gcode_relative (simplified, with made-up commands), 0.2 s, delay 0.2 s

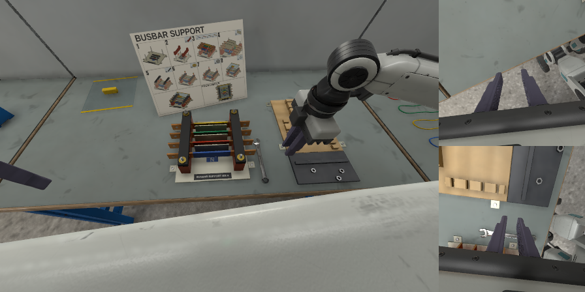R 350 -255 69, 0 0 -100, -99 10 0, 21. L 310 390 141, 0 0 -100, -39 -92 0, 41. Base. Camera 138 -10 470, 52 -7 -85, -14 -99 0

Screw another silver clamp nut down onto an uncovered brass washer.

T1 G91 G1 X-26.9 Y-43.8 Z-10.3 A0.1 B-0.1 C18.8 S21.4
